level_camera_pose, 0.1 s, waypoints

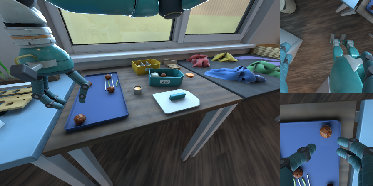R -202 177 209, 0 100 1, -95 1 -30, 38, tips 0 -28 145, 12 27 146, -12 27 147. L -303 -158 -126, 0 100 0, 70 0 72, 126, tips 0 75 145, 12 -74 147, -12 -74 147. Base. Head -46 36. Camera 266, 0 58 81, 100 0 0
R449544302500600501405501470038t500500500i500500500m500500500 L424460218500600500570500572126t500500500i500500500m500500500 B500500500 E500500

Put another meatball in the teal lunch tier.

R451556300500600501405501470038 E502500
